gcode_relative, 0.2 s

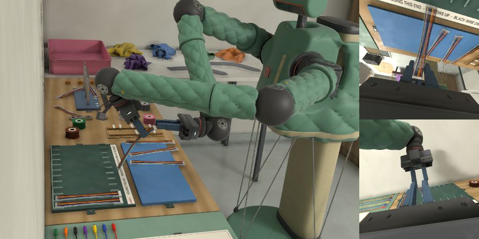R 727 354 969, 99 1 11, 1 -100 1, 16. L 783 354 946, -56 0 -83, 0 -100 0, 26. Base. Camera 1077 1688 1545, -28 -89 -37, -96 26 9

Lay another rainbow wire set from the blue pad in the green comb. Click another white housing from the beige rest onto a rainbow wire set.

T1 G91 G1 X-3.2 Y0.2 Z2.1
T2 G91 G1 X0.0 Y0.0 Z0.0 A0.0 B0.0 C0.0 S0.0
